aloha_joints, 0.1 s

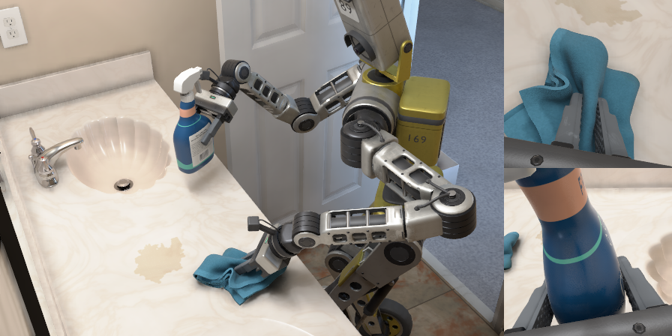R joints 51 -18 -31 87 41 -80 164, 478 202 159, 27 82 -50, 95 -31 0, 62. L joints 86 141 -100 131 -83 35 -18, 254 490 31, 71 -1 -70, -1 -100 0, 15. Torso joints 394. Camera -131 1458 1063, 28 -76 -59, -95 -32 -4
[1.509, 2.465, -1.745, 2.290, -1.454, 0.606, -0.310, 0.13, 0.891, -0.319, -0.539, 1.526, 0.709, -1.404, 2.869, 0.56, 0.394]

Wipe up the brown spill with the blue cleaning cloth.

[1.518, 2.497, -1.744, 2.296, -1.391, 0.642, -0.404, 0.07, 0.889, -0.318, -0.538, 1.534, 0.710, -1.403, 2.871, 0.49, 0.394]
